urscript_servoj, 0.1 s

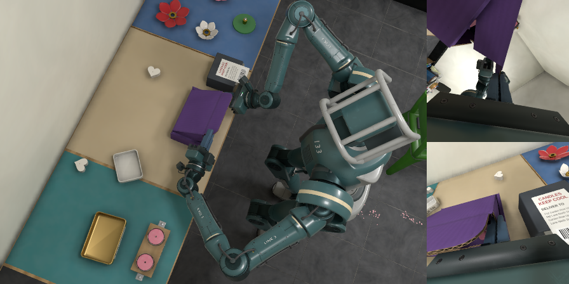R joints 114 23 -128 128 -146 76 126, 480 -90 93, 82 0 -57, -3 -100 -4, 2. L joints 77 57 -94 98 3 49 15, 457 84 155, 0 -100 0, 56 0 83, 2. Torso joints 362. Base. Camera 359 644 1618, 5 -34 -94, -93 -36 8
servoj([1.9879, 0.3983, -2.2364, 2.2418, -2.5437, 1.3348, 2.2070]) # right
rq_move(251) # right
servoj([1.3359, 0.9861, -1.6469, 1.7141, 0.0560, 0.8467, 0.2606]) # left
rq_move(251) # left
set_torso([0.362])
set_base([0.000, 0.000, 0.0000])

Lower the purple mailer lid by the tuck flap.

servoj([1.9855, 0.3982, -2.2385, 2.2439, -2.5536, 1.3385, 2.2131]) # right
rq_move(254) # right
servoj([1.3320, 0.9861, -1.6435, 1.7147, 0.0610, 0.8445, 0.2546]) # left
rq_move(255) # left
